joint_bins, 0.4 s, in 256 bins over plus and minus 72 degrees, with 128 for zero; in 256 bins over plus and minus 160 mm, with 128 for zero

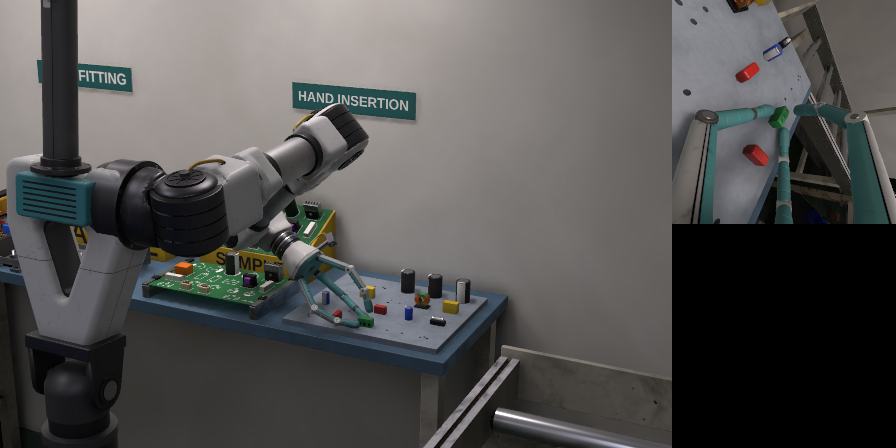R joints 105 10 -134 95 96 -108 -127, 542 -252 832, -15 -86 -49, -85 -14 50, 30, tips 0 -22 200, 18 11 200, -18 10 199. Torso joints 281. Base. Camera -1133 -1052 1604, 85 43 -30, 46 -89 0

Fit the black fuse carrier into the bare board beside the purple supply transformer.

132 127 131 129 131 125 127 44 128 129 128 128 128 128 128 128 128 128 128 128 128
